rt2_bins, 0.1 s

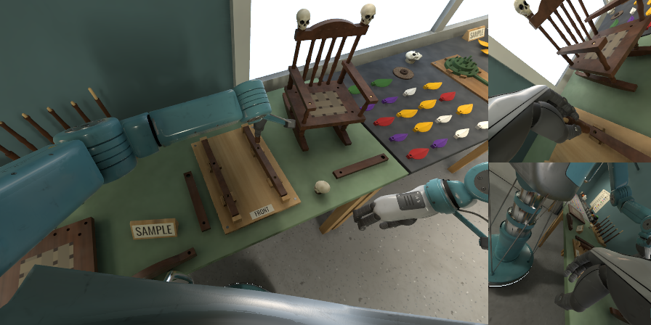R 327 -272 875, 1 1 -100, -2 100 1, 35, tips 15 22 125, 24 72 126, 7 71 126. L 571 18 894, 0 0 -100, -100 0 0, 10, tips 15 -34 125, 24 -57 126, 6 -60 125. Base. Camera 122 7 1399, 55 6 -84, 11 -99 0

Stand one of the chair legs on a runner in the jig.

0 128 128 128 128 128 128 163 128 128 128 128 128 128 128 128 128 128 127 125 128 128 128 255 128 128 128 128 128 128 128 128 128 128 128 128
